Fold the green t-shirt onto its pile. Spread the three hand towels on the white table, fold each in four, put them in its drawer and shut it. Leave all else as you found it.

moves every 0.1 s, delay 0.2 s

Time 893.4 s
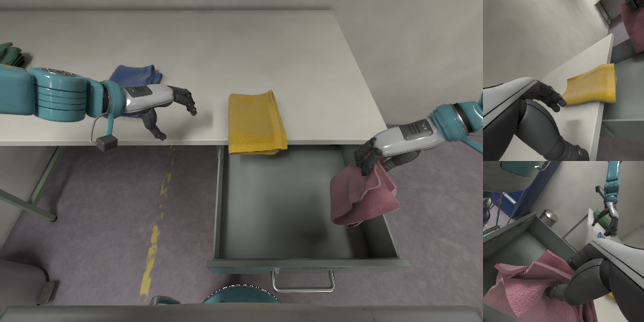C557 R567603309490599501401490504003t520534626i522553626m504551625e631550250 L461598338521596518428527436076t515499624i521408625m504407625e385519278 E500557

hold
hold
hold
hold
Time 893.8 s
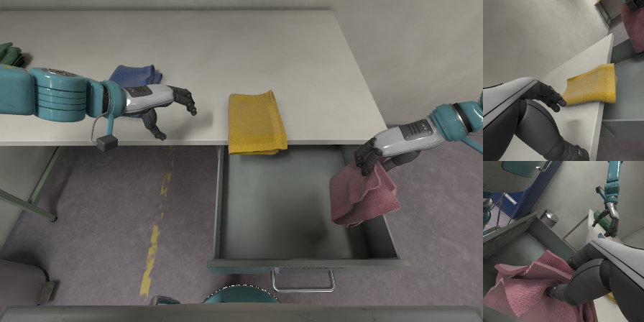C557 R567603309489599501401489503003t520534626i522553626m504551625e631550250 L461598338520596518428527436076t515499624i521408625m504407625e385519278 E500557

hold
hold
hold
hold
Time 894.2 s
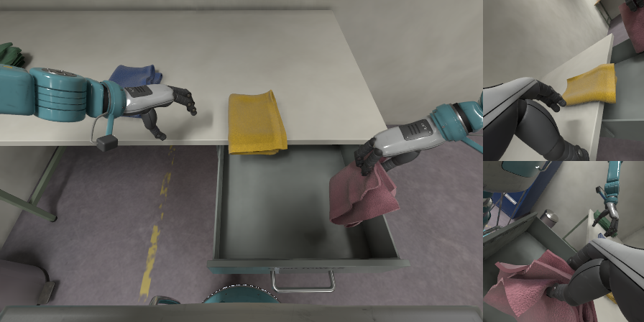C557 R567603309489599501401489503003t520534626i522553626m504551625e631550250 L461598338520596518428527436076t515499624i521408625m504407625e385519278 E500557

hold
hold
R500503500
R499507500500499499500
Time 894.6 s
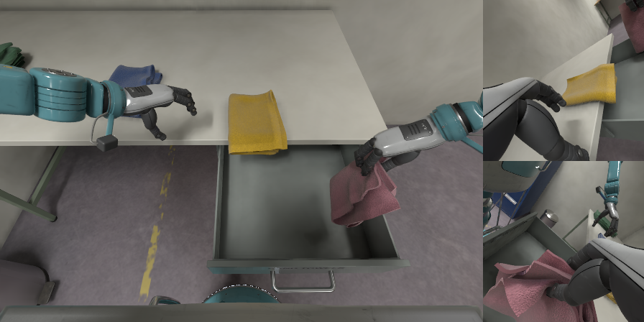C557 R567603309489599500401489503003t520534626i522553626m504551625e631550250 L461598338520596518428527436076t515499624i521408625m504407625e385519278 E500557

R498511499
R499512499500499498500
R499514500
R498515500500499499500
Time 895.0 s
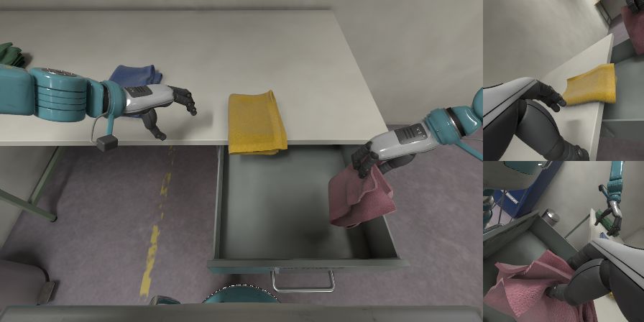C557 R567606309490600500401490503003t520534626i522553626m504551625e631551251 L461598338520596518428527436076t515499624i521408625m504407625e385519278 E500557

R498515500500498499500
R498515500e498503504
R496515500500499498500
R494514500
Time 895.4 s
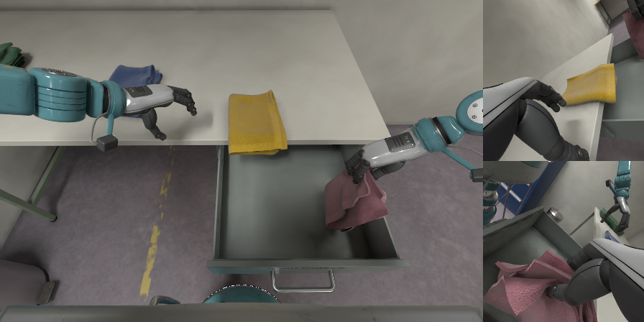C557 R566612309492600500400492501003t520534626i522553626m504551625e630554252 L461598338520596518428527436076t515499624i521408625m504407625e385519278 E500557

R489515500500500498500
R484516500500500497500
R481516500500499497500
R480516500500500497500
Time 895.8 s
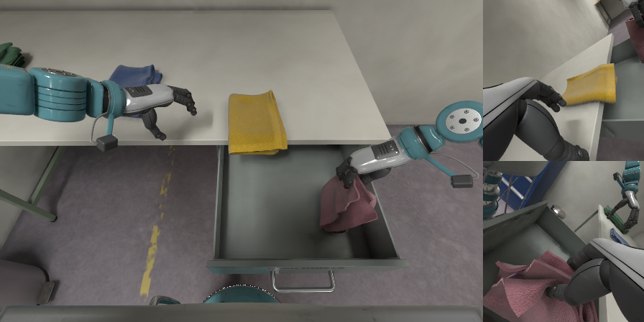C557 R563619309495600500400495501003t520534626i522553626m504551625e628556254 L461598338520596518428527436076t515499624i521408625m504407625e385519278 E500557

R480518500500500496500
R480519500500500495500
R479519501500500495500
R478518500500500495500
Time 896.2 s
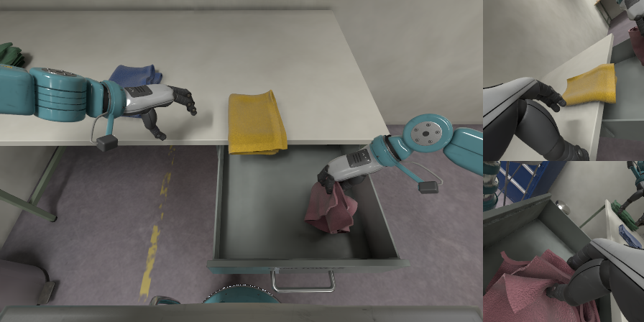C557 R555626309500600500400500500003t520534626i522553626m504551625e624562259 L461598338520596518428527436076t515499624i521408625m504407625e385519278 E500557

R478517500500500495500
R477515500501500495500
R475514500501500495500
R474512500500500494500
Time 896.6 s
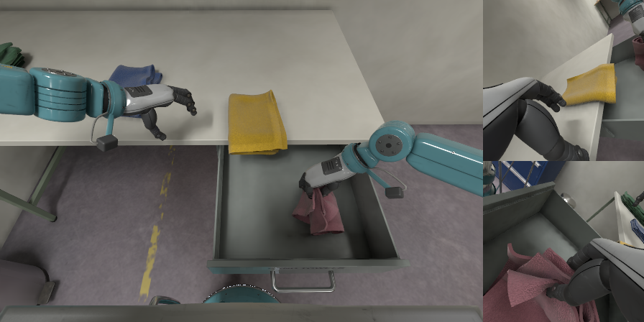C557 R546634309507600500400507500003t520534626i522552626m504551625e618568265 L461598338520596518428527436076t515499624i521408625m504407625e386519278 E500557

R473511500500500494500e478509519
R472511500500500494500
R473510500500500494500
R475510500500499493500
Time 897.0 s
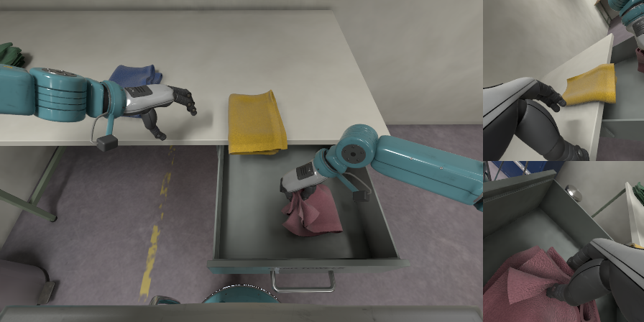C557 R536639309514599500401514500003t520534626i522552626m504551625e610573272 L461598338520596518428527436076t515499624i521408625m504407625e386519278 E500557

R478509500500499494500
R480510500500500495500
R481510500500500496500
R481510500500500495500
